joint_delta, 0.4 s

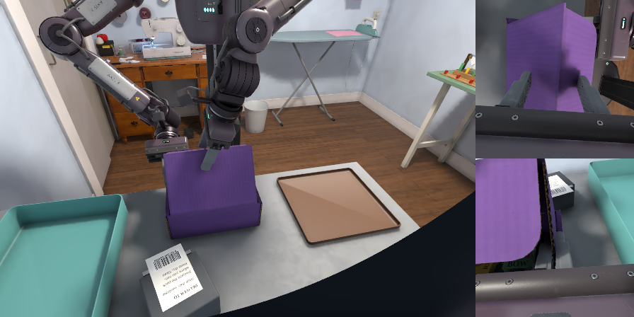R joints 53 47 -122 103 59 -43 -119, 511 -163 933, 92 11 -37, 11 -99 -1, 2. L joints 101 7 -122 75 -42 30 -94, 518 -66 1019, -12 -36 -93, -98 -10 17, 63. Torso joints 855. Base. Camera 1003 -33 1371, -79 8 -60, 9 100 1

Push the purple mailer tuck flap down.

R503504501505494500503516 L467465479411500567476490 B500500500
